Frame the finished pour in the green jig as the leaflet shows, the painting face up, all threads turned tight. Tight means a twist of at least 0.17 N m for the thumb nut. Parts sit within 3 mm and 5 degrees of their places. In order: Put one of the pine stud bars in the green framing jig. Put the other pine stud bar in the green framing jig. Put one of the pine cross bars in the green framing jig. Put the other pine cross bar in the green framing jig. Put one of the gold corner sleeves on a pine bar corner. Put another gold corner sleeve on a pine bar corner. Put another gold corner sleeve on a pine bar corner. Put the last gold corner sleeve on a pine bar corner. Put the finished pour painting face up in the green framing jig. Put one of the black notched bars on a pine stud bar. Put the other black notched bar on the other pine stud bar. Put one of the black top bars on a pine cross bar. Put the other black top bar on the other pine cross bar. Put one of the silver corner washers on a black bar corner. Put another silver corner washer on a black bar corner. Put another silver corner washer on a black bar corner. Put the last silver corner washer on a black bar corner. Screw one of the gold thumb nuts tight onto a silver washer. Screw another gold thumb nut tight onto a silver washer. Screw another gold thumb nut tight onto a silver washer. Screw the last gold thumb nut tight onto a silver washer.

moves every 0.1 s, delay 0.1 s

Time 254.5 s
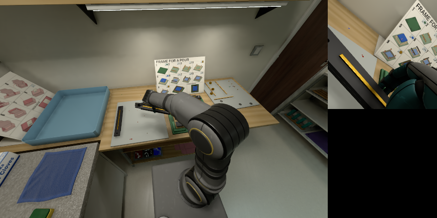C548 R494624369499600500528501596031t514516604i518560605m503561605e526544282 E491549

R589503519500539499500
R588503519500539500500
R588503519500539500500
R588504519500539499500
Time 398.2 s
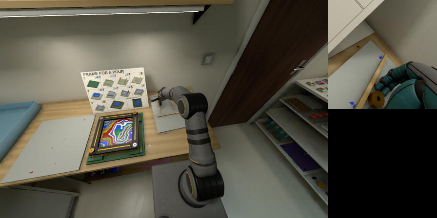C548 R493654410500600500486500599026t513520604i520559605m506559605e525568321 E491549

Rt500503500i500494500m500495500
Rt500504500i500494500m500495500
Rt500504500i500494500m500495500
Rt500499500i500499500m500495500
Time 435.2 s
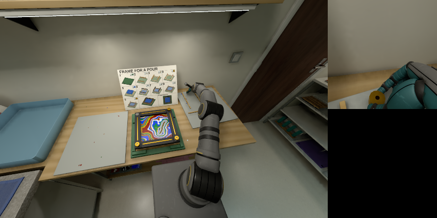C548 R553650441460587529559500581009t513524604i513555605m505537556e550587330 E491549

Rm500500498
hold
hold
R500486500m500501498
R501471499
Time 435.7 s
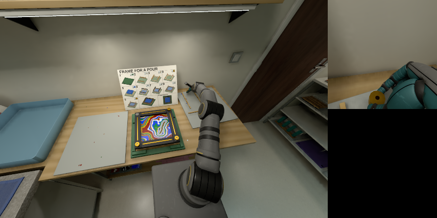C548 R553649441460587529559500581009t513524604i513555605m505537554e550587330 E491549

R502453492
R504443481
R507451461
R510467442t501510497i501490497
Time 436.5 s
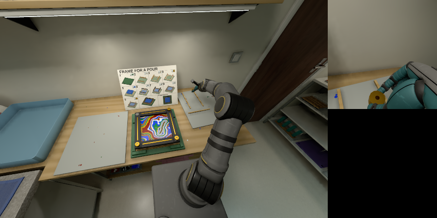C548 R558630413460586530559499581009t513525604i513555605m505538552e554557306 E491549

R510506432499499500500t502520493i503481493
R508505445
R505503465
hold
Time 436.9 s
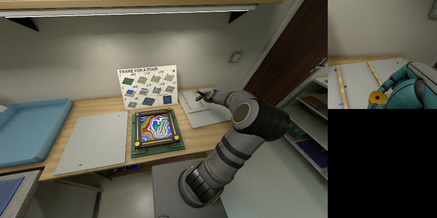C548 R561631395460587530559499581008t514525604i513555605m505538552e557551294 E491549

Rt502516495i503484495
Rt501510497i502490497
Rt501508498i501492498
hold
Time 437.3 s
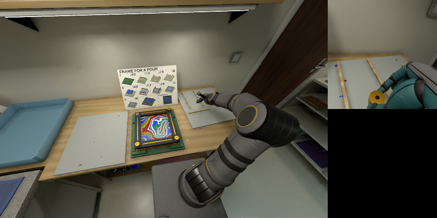C548 R561631392460587529558500581009t514524604i513555605m505538552e558550290 E491549

B500503500
B500514500
B500530500
B499544500
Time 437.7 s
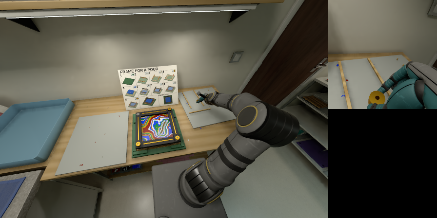C548 R561632392459586529558500581009t514524604i513555605m505538552e558550290 E491549

B499554501
B499559501
B499560501
B499555500
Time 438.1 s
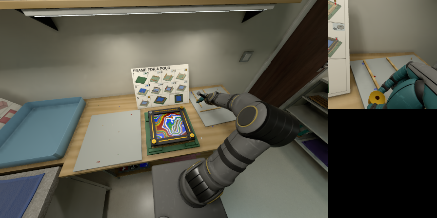C548 R561631392459587529558500581009t514524604i513555605m505538552e561550291 E491549

B499546500
B500533500
B500518500
hold
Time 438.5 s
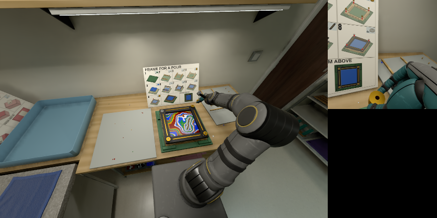C548 R562631392460587529558500581009t514524604i513555605m505538552e559550290 E491549

hold
hold
hold
hold
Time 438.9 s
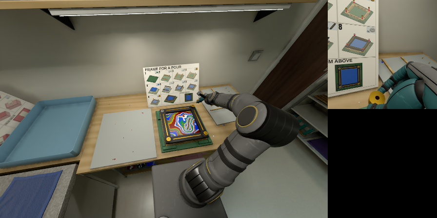C548 R561631392459587529558500581009t514524604i513555605m505538552e558550290 E491549

hold
R498500500500499500500
R488499499500492500500
R475498498500483500500
R461497498500472500500
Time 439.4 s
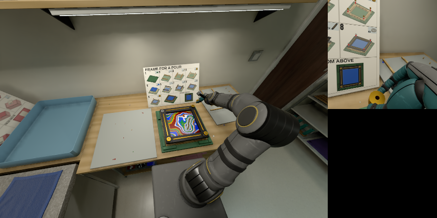C548 R560631392459587528557500582009t514524604i513555605m505538552e558550290 E491549

R453496498500463500500t500510497i502490497
R451494498500458500500t500512497i502488497
R452494498500455501500t500514496i502486496
R454494498500454501500t501516495i502484494
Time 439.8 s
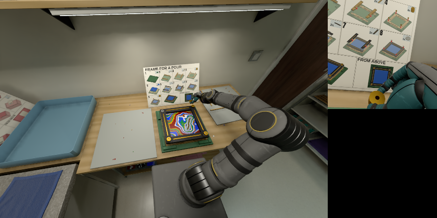C548 R546631391452587512525500597009t514524604i513555605m505538552e568556289 E491549

R455495498500454501500t502517494i503482493
R456496498500454501500t502519494i503481493
R455496498500454501500t501514496i502487496
R455497498500454501500t500508498i501492498
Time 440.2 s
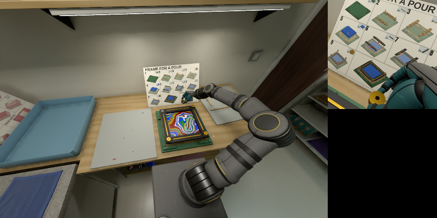C548 R532629389452587487474500597009t514524604i513554605m505538552e577567297 E491549

R454497497500454500500
R453497496500454500500t501509498
R451499496500454500500
R448504495500455500500
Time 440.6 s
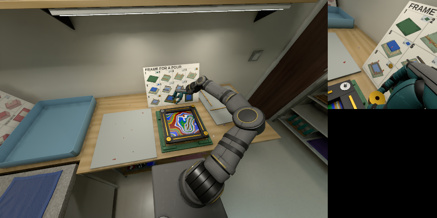C548 R515628387467587463425500567010t513524605i513555605m505538552e571580317 E491549

R447510495500456500500
R457520496500462500500
R470527497499470500500
R484523498499482500500t501511497i502490497
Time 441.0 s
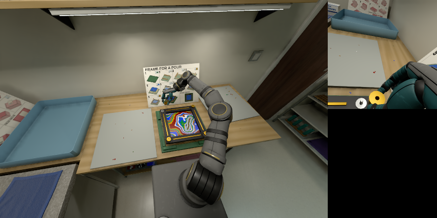C548 R501632386488587452403500525010t514524605i513555605m505538552e553591330 E491549

R493513498t501509498i502492498
hold
hold
hold
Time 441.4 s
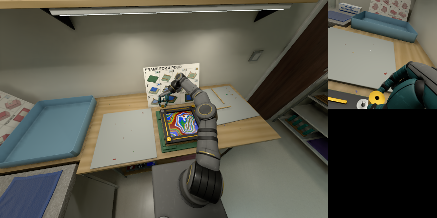C548 R498636385493586450401500514010t514524605i513555605m505538552e549594332 E491549

hold
R500501495501500500500
R500503490502500500500
R500504487
R500505487
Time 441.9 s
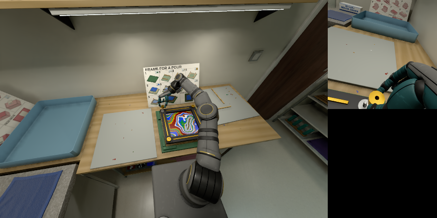C548 R498637384493587451401500514010t514524605i514555605m505538552e552592331 E491549

R500505491
R500505496
R500505499
R500506500
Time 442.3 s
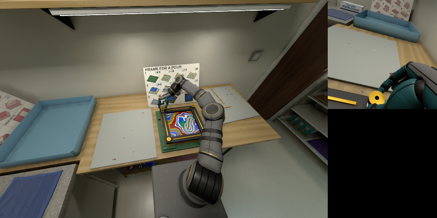C548 R498639381493587452401500514010t514524605i514555605m505538552e555592330 E491549

hold
hold
hold
R501500500
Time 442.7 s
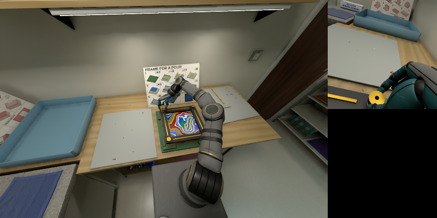C548 R498640381493587452401500514010t514524605i514555605m505538552e555592330 E491549

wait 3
R500500500
R500501500500503500500e506502498
R501501500501519500500
R503500499501538500500
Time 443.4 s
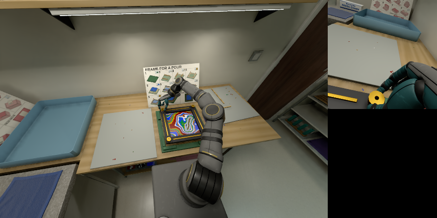C548 R498641381491587452402500519010t514523605i514554605m505538552e557592329 E491549

R504499498500553500500
R505499497500560500500t502510498i500492498
R504500497500563500500
R503500496500563500500t503512497i501491497
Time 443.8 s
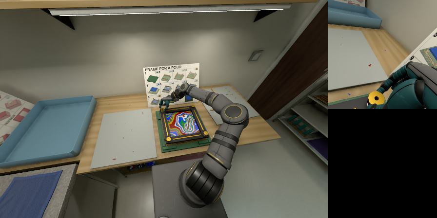C548 R498640381469588463424501565010t514523605i513554605m505538552e569582319 E491549

R502501495500563501500t502515495i501489496
R502502495500560501500t503517495i502487496
R502501496501544501500t503519494i502485495
R502500498501525500500t504519494i503483494
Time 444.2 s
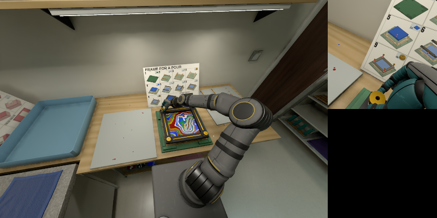C548 R498641381452587491483501598009t514524605i513554605m505538552e563561305 E491549

R501500500t503519493i503481493
hold
Rt501517494i502483494
Rt501519493i503481493
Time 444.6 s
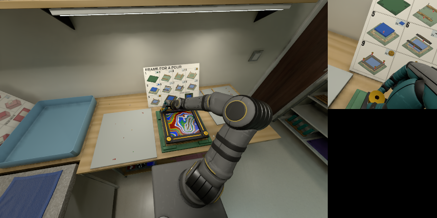C548 R498641380452588498497500600009t515525604i513554605m505538552e554553301 E491549

R500500501500500498500t501510497i502490497
R499501501500500495500t501500500i501500500
R499501501501500491500t500499500i500501500
R498501501501500485500t500499500i500502500
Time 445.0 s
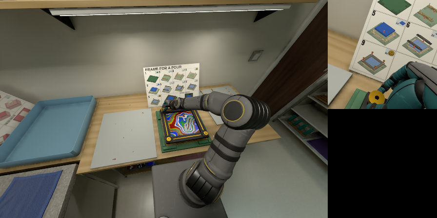C548 R498641381455590499497500600011t515523605i513556605m505538552e550552300 E491549

R497500502502500482500t500499500i500502500
R496497503503500480500t500498500i500503500
R497496503503500480500t499494500i500505500m500499504e447492487
R497496504503500480500t498494500m500498506e452496487
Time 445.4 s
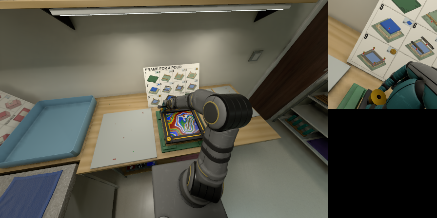C548 R498642381475597500497499600015t515520605i513559605m505538553e533548297 E491549

R497496504503501480500t498495499m500498506e458499489
R497497504503501480500t498499500m500500505e463502491
R495497505503499484500m500501504
R492498506502497490500m500501504
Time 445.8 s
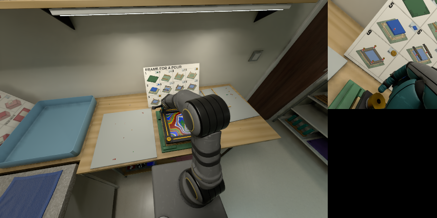C548 R498641382493600502497498600020t513516604i513561605m505536559e524548295 E491549

R490499508501495495500
R489499510500493498500
R490500513500493499500t502505499
R494500516500492500500t502507499
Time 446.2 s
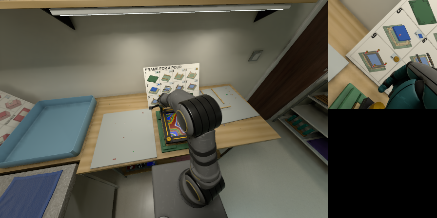C548 R494641385500600503490497599025t513511605i513562605m505537562e520549297 E491549

R500501517500492501500t501509499
R507500516500492501500t499509499
R514500511500492501500t497508499
R518500504500493500500t495505499
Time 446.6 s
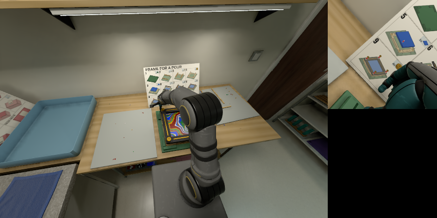C548 R494641389500600503483497598017t517519604i513562605m505537562e523551300 E491549

R517501496500492500500t494501500
R513501489500492500500t494497500
R508501486500492500500t495494501
R502500484500492500500t496491501
